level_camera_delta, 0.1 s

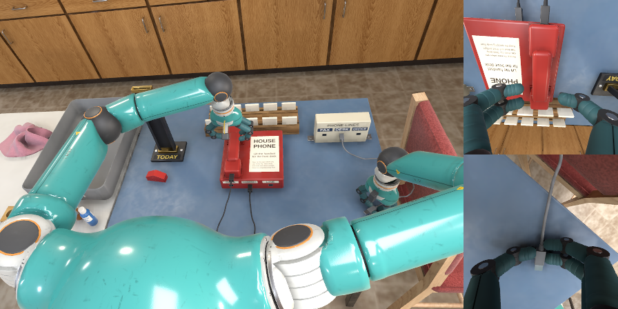R 301 882 480, 0 100 2, 59 2 -81, 10, tips 0 -15 129, 12 12 130, -12 12 130. L -98 739 683, 1 99 17, -100 0 8, 47, tips 0 33 129, 12 -31 131, -12 -31 130. Base. Camera 880, -10 76 64, 99 13 0

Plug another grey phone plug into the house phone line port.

R499504500500500500499t500501499i500499500m500499500 L500500501500500500501t500500500i500499500m500500500 B500500500
